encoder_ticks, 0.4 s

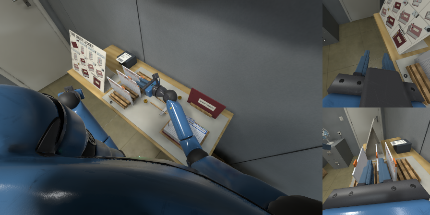R joints -39 20 88 -132 41 -45, 533 283 196, 37 91 -17, 93 -38 0, 17. L joints 55 0 135 0 -80 -15, 350 601 203, 47 67 -58, 70 -68 -21, 36. Torso joints 652. Base. Head 17 60. Camera 95 20 741, 48 14 -86, 29 -96 0
1609,2279,3054,542,2512,1533,17,2675,2049,3585,2051,1133,1874,36,652,0,0,2048,2237,2727

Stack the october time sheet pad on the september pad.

1593,2305,2931,618,2440,1429,17,2676,2049,3585,2051,1134,1874,36,652,0,0,2048,2237,2727
